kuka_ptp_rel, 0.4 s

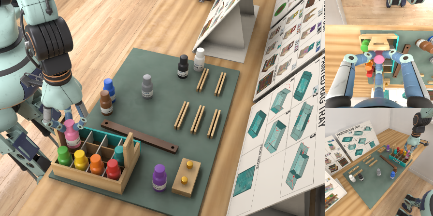R joints 37 18 120 8 36 -100, 310 -249 147, -1 -1 -100, 55 84 -1, 20, tips 0 -17 146, 16 9 146, -16 9 146. Torso joints 270. Base. Camera 676 -772 821, -17 68 -72, 97 26 2

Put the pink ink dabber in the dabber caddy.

PTP_REL {A1 -0.33, A2 4.67, A3 0.95, A4 1.19, A5 -5.61, A6 -1.10}
GRIP(5.1)
